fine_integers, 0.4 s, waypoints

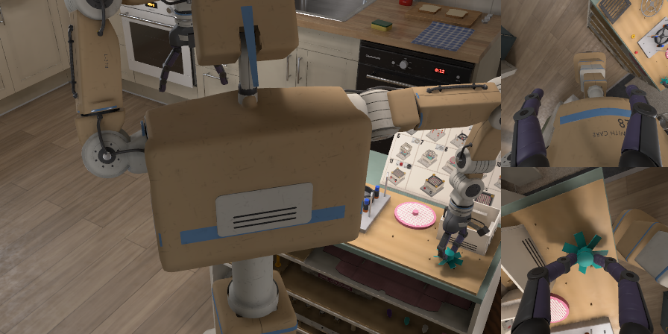R 60 -577 60, 0 0 -100, -40 92 0, 23, tips 0 -19 146, 0 20 147. L 274 72 559, 0 0 -100, 0 -100 0, 126, tips 0 75 146, 0 -74 147. Base. Camera -952 204 1148, 81 -18 -56, -23 -97 -2
6022,-57651,6044,6463,-30727,-43,2259,0,-1869,14584,0,2050,14654,27427,7154,55857,-31390,1,41,12610,0,7457,14601,0,-7404,14655,0,0,0

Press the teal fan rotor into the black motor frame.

17534,-52832,12566,6457,-30719,-68,757,0,-904,14231,0,573,14169,27494,7167,55841,-31397,1,40,12610,0,7457,14601,0,-7404,14655,0,1,-1
